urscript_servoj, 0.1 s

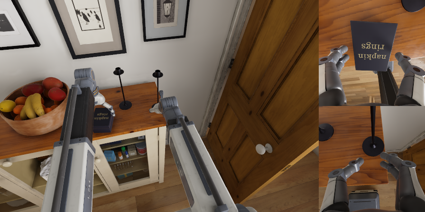R joints 0 89 16 -1 -49 91, 643 -174 987, 64 -1 -77, -1 -100 1, 38, tips 0 -28 145, 12 27 147, -12 27 146. L joints -3 96 192 1 -95 81, 663 136 1007, 2 -1 -100, -20 -98 1, 110, tips 0 65 145, 12 -63 146, -12 -63 146. Torso joints 676. Camera 40 -20 1648, 68 -17 -71, -24 -97 0
servoj([0.0020, 1.5497, 0.016, -0.0149, -0.8568, 1.5810]) # right
rq_move(179) # right
set_thumb([0.000, -0.028, 0.145]) # right
set_index([0.012, 0.027, 0.147]) # right
set_middle([-0.012, 0.027, 0.146]) # right
servoj([-0.0512, 1.6796, 0.192, 0.0090, -1.6627, 1.4223]) # left
rq_move(32) # left
set_thumb([0.000, 0.065, 0.145]) # left
set_index([0.012, -0.063, 0.146]) # left
set_middle([-0.012, -0.063, 0.146]) # left
set_torso([0.676])

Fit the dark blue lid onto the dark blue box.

rq_move(178) # right
servoj([-0.0533, 1.7352, 0.163, 0.0033, -1.6277, 1.4235]) # left
rq_move(31) # left
set_thumb([0.000, 0.064, 0.146]) # left
